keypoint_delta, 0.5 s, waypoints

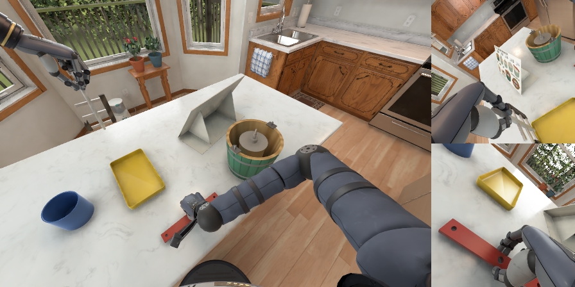R -93 644 209, 0 100 0, -65 0 76, 27, tips 15 25 124, 23 67 125, 6 67 125, -10 40 59, -21 39 54. L -411 237 451, 0 100 0, -77 0 -63, 1, tips 16 -37 124, 24 -51 126, 7 -56 125, -10 -43 56, -22 -42 51. Base. Head -2 48. Camera 665, 0 74 67, 100 0 0

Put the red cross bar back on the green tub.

R518422517491499511510499489t501515496i499492498m501493497r500501498l500501498 L500500500504499502497499497t500485494i499503499m499512493r500501500l500500500
